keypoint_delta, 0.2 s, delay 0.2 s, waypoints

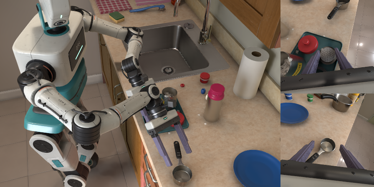R 145 963 673, 42 64 -64, -76 -14 -64, 95. L 64 1019 918, 41 79 -46, -75 0 -66, 55. Base. Camera 1049, 0 69 73, 100 0 0

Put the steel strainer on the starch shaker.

R487485513479535547527510509 L502472504507499506493499493 B500500500
